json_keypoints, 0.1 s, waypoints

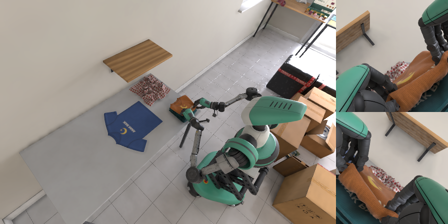R 541 -50 86, 53 18 -83, 79 25 56, 1, tips 16 36 125, 22 53 127, 1 52 127, -13 47 122, -27 49 109. L 555 73 90, 53 -21 -82, -76 32 -57, 0, tips 18 -45 123, 24 -60 127, 3 -57 126, -12 -50 122, -27 -52 110. Base. Camera 196 866 1225, 33 -50 -80, -73 -67 11
{"right": {"points": [477.9, -71.2, 186.0, 532.6, -52.5, 80.3, 549.6, -47.0, 92.3], "thumb": [16.4, 36.0, 125.1], "index": [21.6, 53.3, 126.5], "middle": [0.9, 51.8, 126.8], "ring": [-12.7, 47.3, 121.7], "little": [-27.4, 48.9, 109.2]}, "left": {"points": [491.3, 97.7, 188.4, 546.9, 75.7, 83.9, 562.1, 69.3, 95.2], "thumb": [17.8, -44.8, 122.9], "index": [24.0, -59.7, 126.6], "middle": [3.1, -57.0, 126.3], "ring": [-12.4, -50.0, 121.9], "little": [-27.3, -51.7, 109.6]}, "base": [0.0, 0.0, 0.000]}

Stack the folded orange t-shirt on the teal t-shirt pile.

{"right": {"points": [473.0, -70.9, 185.7, 527.9, -52.4, 80.1, 544.4, -47.2, 91.7], "thumb": [19.4, 72.1, 108.1], "index": [18.5, 28.4, 114.9], "middle": [4.5, 39.6, 120.1], "ring": [-12.0, 47.2, 121.4], "little": [-27.2, 49.4, 109.2]}, "left": {"points": [490.9, 98.1, 188.0, 546.6, 75.8, 83.6, 561.7, 69.4, 95.0], "thumb": [19.4, -72.4, 107.5], "index": [19.6, -37.8, 116.7], "middle": [4.4, -44.9, 120.3], "little": [-27.2, -52.6, 109.6]}, "base": [0.1, 0.2, 0.000]}
